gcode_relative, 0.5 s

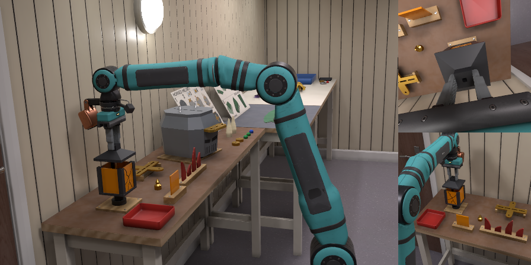R 741 252 221, 0 -1 -100, -23 97 0, 31. Camera -378 1415 641, 54 -81 -24, -84 -54 -4

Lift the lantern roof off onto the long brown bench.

G91 G1 X25.6 Y-69.4 Z34.0 A0.0 B0.0 C0.0 S21.4
